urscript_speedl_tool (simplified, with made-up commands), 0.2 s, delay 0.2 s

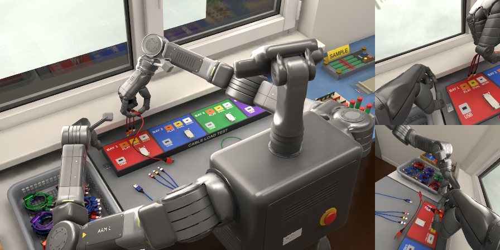R -151 980 1141, 11 98 -17, -86 0 -51, 2, tips 18 34 107, 20 58 108, 6 45 63, -10 43 56, -22 42 51. L -280 1055 1111, 29 90 31, 51 13 -85, 13, tips 17 -27 106, 17 -67 108, 6 -43 75, -10 -40 66, -22 -39 60. Base. Camera 1160, 0 67 75, 100 0 0

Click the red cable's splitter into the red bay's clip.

right: speedl(in_tool([-0.011, -0.021, 0.064, -0.04, 0.13, 0.02]), a=5)
right: rq_move(255)
right: set_thumb([0.000, 0.000, 0.000])
right: set_index([0.000, 0.000, 0.000])
right: set_middle([0.000, 0.000, 0.000])
right: set_ring([0.000, 0.000, 0.000])
right: set_little([0.000, 0.000, 0.000])
left: speedl(in_tool([0.000, 0.000, 0.000, 0.00, 0.00, 0.00]), a=5)
left: rq_move(221)
left: set_thumb([0.000, 0.000, 0.000])
left: set_index([0.000, 0.000, 0.000])
left: set_middle([0.000, 0.000, 0.000])
left: set_ring([0.000, 0.000, 0.000])
left: set_little([0.000, 0.000, 0.000])
set_base([0.000, 0.000, 0.00])
